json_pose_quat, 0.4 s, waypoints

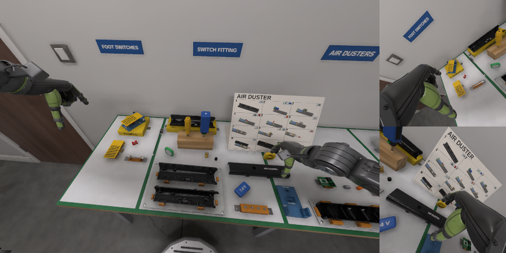R 425 -321 146, 2 -1 -100, 100 -3 2, 88, tips 15 -5 124, 23 99 126, 6 98 125, -10 40 66, -21 39 60. L 422 393 356, 0 0 -100, -100 0 0, 72, tips 15 12 123, 15 -105 124, 6 -44 74, -10 -40 66, -21 -39 60. Base. Camera 103 6 636, 71 5 -70, 7 -100 0
{"right": {"position": [0.425, -0.321, 0.146], "rotation": [0.009, 0.718, 0.696, 0.003], "gripper": 0.088, "thumb": [0.015, -0.005, 0.124], "index": [0.023, 0.099, 0.126], "middle": [0.006, 0.098, 0.125], "ring": [-0.010, 0.040, 0.066], "little": [-0.021, 0.039, 0.060]}, "left": {"position": [0.422, 0.393, 0.356], "rotation": [0.001, 0.708, -0.707, 0.000], "gripper": 0.072, "thumb": [0.015, 0.012, 0.123], "index": [0.015, -0.105, 0.124], "middle": [0.006, -0.044, 0.074], "ring": [-0.010, -0.040, 0.066], "little": [-0.021, -0.039, 0.060]}, "base": [0.000, 0.000, 0.000]}

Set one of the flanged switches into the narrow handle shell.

{"left": {"position": [0.455, 0.452, 0.310], "rotation": [0.039, 0.766, -0.638, 0.072], "gripper": 0.071, "index": [0.016, -0.106, 0.124], "middle": [0.006, -0.043, 0.075]}}
